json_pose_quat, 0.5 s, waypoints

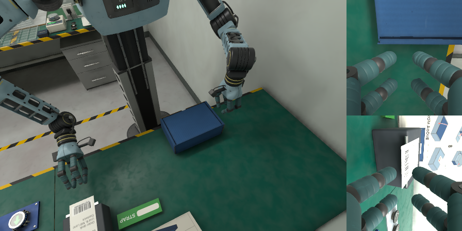R 396 -439 100, 92 -17 -34, 34 -6 94, 17, tips 19 -16 131, 19 17 131, -19 17 131, -19 -16 131. L 465 160 137, 0 0 -100, -99 16 0, 17, tips 19 16 131, 19 -16 131, -19 -16 131, -19 16 131. Base. Camera 724 -239 659, -53 31 -79, 56 83 -5
{"right": {"position": [0.396, -0.439, 0.100], "rotation": [0.440, 0.631, 0.524, 0.366], "gripper": 0.017, "thumb": [0.019, -0.016, 0.131], "index": [0.019, 0.017, 0.131], "middle": [-0.019, 0.017, 0.131], "ring": [-0.019, -0.016, 0.131]}, "left": {"position": [0.465, 0.160, 0.137], "rotation": [0.000, 0.646, -0.763, 0.000], "gripper": 0.017, "thumb": [0.019, 0.016, 0.131], "index": [0.019, -0.016, 0.131], "middle": [-0.019, -0.016, 0.131], "ring": [-0.019, 0.016, 0.131]}, "base": [0.000, 0.000, 0.000]}

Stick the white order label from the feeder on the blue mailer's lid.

{"right": {"position": [0.423, -0.443, 0.083], "rotation": [0.440, 0.630, 0.524, 0.366]}, "left": {"position": [0.465, 0.160, 0.138], "thumb": [0.019, 0.017, 0.131], "index": [0.019, -0.017, 0.132], "ring": [-0.019, 0.017, 0.132]}}
